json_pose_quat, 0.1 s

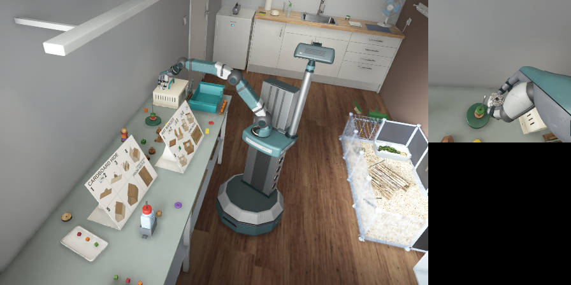R 370 -655 1090, 36 -2 -93, -5 -100 0, 15, tips 15 26 124, 15 66 125, 7 45 63. Base. Camera 1638 800 2074, -64 -48 -60, -65 76 8
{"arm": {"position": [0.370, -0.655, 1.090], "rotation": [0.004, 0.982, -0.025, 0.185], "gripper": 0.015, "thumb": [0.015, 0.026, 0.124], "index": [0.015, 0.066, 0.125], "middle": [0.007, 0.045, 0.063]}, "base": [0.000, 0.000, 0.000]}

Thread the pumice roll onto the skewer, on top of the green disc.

{"arm": {"position": [0.371, -0.654, 1.091], "rotation": [0.004, 0.982, -0.024, 0.185], "gripper": 0.000, "thumb": [0.016, 0.039, 0.121], "index": [0.018, 0.054, 0.122], "middle": [0.007, 0.045, 0.062]}, "base": [0.000, 0.000, -0.033]}
